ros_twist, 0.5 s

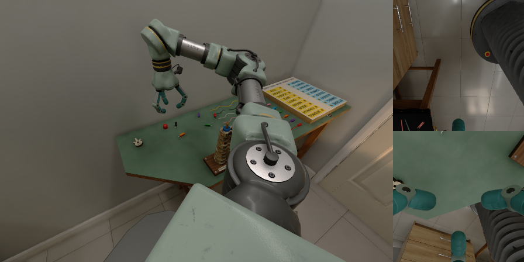R 410 -461 239, -7 3 -100, -86 50 7, 52, tips 0 -34 135, 30 17 136, -30 17 136. L 349 240 339, 0 0 -100, 0 -100 0, 142, tips 0 82 147, 71 -41 147, -71 -41 147. Base. Head -60 44. Camera 66 -72 605, 36 -62 -70, -87 -50 0

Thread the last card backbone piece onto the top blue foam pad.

right_twist: {linear: {x: 0.187, y: 0.057, z: -0.117}, angular: {x: -0.04, y: 0.09, z: -0.73}}
right_gripper: {position: 0.052}
right_thumb: {thumb_x: 0.000, thumb_y: 0.000, thumb_z: 0.000}
right_index: {index_x: 0.000, index_y: 0.000, index_z: 0.000}
right_middle: {middle_x: 0.000, middle_y: 0.000, middle_z: 0.000}
left_twist: {linear: {x: 0.000, y: 0.001, z: 0.000}, angular: {x: 0.00, y: 0.00, z: 0.00}}
left_gripper: {position: 0.142}
left_thumb: {thumb_x: 0.000, thumb_y: 0.000, thumb_z: 0.000}
left_index: {index_x: 0.000, index_y: 0.000, index_z: 0.000}
left_middle: {middle_x: 0.000, middle_y: 0.000, middle_z: 0.000}
cmd_vel: {linear: {x: 0.000, y: 0.000}, angular: {z: 0.000}}
head: {pan: 0.00, tilt: 0.00}
